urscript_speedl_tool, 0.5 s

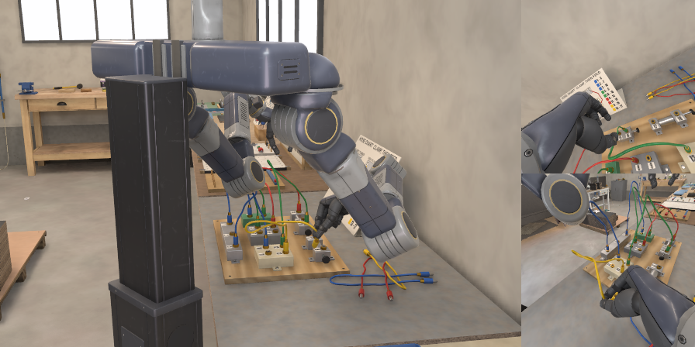R 142 508 1386, -50 79 -36, -49 9 87, 0, tips 16 40 125, 17 51 126, 7 45 63, -10 42 56, -22 42 51. L 65 353 1691, 13 99 4, -93 14 -33, 14, tips 15 -27 124, 15 -68 126, 7 -44 74, -10 -41 65, -21 -39 59. Base. Camera 1524, 0 25 97, 100 1 0

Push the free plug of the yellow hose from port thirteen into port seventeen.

speedl(in_tool([0.008, -0.103, 0.075, 0.46, -0.07, -0.58]), a=5) # right
rq_move(255) # right
set_thumb([0.000, 0.000, 0.000]) # right
set_index([0.000, 0.000, 0.000]) # right
set_middle([0.000, 0.000, 0.000]) # right
set_ring([0.000, 0.002, 0.000]) # right
set_little([0.000, 0.000, 0.000]) # right
speedl(in_tool([0.000, 0.000, 0.000, 0.00, 0.00, 0.00]), a=5) # left
rq_move(217) # left
set_thumb([0.000, 0.000, 0.000]) # left
set_index([0.000, 0.000, 0.000]) # left
set_middle([0.000, 0.000, 0.000]) # left
set_ring([0.000, 0.000, 0.000]) # left
set_little([0.000, 0.000, 0.000]) # left
set_base([0.000, 0.000, 0.000])
